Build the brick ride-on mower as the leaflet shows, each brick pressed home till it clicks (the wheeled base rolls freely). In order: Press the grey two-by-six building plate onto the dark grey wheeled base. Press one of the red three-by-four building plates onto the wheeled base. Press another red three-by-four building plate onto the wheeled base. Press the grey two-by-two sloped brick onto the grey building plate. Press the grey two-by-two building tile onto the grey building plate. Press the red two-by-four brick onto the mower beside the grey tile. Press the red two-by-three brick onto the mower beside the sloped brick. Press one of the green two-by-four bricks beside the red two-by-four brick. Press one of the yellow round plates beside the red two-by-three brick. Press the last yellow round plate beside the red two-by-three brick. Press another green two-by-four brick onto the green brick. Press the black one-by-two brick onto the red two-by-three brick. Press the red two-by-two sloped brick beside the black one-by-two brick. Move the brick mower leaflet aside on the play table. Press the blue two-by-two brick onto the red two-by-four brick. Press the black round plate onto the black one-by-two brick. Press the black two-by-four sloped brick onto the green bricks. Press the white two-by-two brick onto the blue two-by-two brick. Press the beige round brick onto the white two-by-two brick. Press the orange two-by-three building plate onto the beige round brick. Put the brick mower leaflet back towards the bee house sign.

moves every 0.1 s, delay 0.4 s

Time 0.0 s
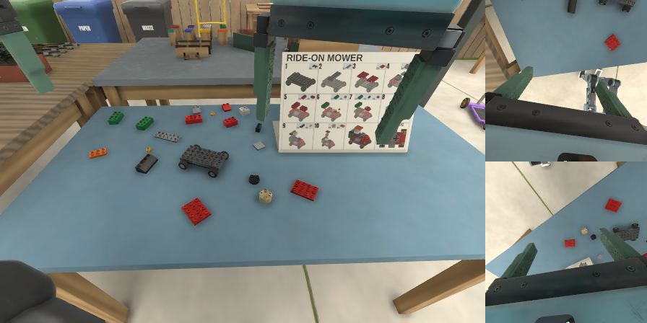C543 R519531297500600500406500533110e582498258 L415533328500600500594500467110e375491263 E520543

hold
R500497500e500503503 L500497500
R500491499e499506508 L500491499e497497502
R500484499e498504510 L500483499e496492503
R499477500e495499509 L499477500501500500500e497486502
R499472500501500500500e493494507 L500473500e500481501
R500476499e494491505 L500476500e500481501
R501479500e496489503 L500478500e500481500
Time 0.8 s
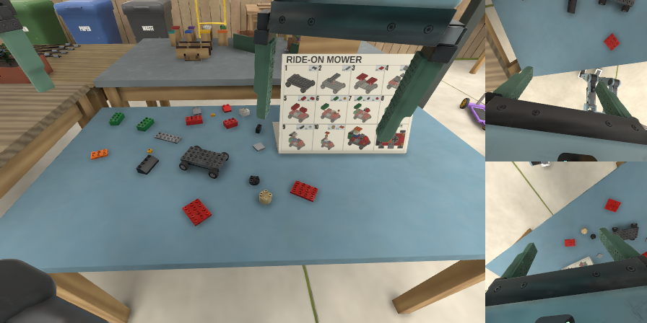C543 R519530298500600500406500533110e582503261 L416532328500600500594500467110e375493265 E520543

R500480500e495487502 L500479500e500481500
R500480500e496484500 L500480500e500480500
R500480500e497481498 L500481500e500480500
R500482501e498481497 L500482501e500481501
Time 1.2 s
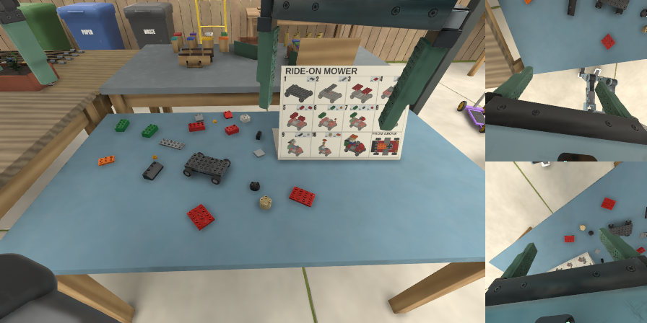C543 R520528300500600501406499533110e580508265 L416530331500600501594500467110e375494267 E520543

R500488501499500500500e500484498 L500487501e499483502
R500496501 L501495501499500500500e499491502
hold
hold
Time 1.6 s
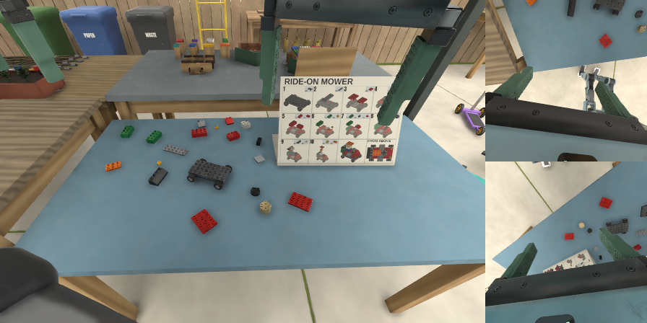C543 R520529302500600501406499533110e580510267 L417531333500600501594500467110e377494270 E520543

R500498500
hold
hold
L499500500
